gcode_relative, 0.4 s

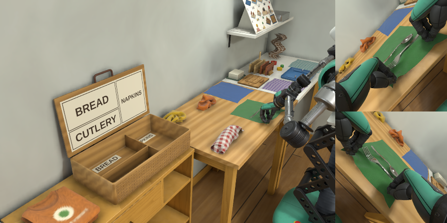R 380 -127 820, 2 1 -100, 97 25 2, 0, tips 14 45 124, 18 52 126, 5 47 125, -13 47 122, -28 49 109. L 378 47 819, 0 0 -100, -97 25 -1, 0, tips 15 -41 126, 22 -47 124, 3 -48 126, -13 -47 122, -28 -49 109. Base. Camera -127 1665 1712, 53 -71 -46, -80 -60 0

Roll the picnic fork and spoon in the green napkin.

T1 G91 G1 X1.1 Y0.2 Z14.6
T1 M100 (thumb) -1.4 -11.5 5.0
T1 M100 (index) 0.4 6.1 1.8
T1 M100 (middle) -0.6 4.2 1.4
T1 M100 (ring) 0.0 2.0 0.0
T1 M100 (little) -0.7 2.8 0.0
T2 G91 G1 X1.2 Y-0.2 Z14.5
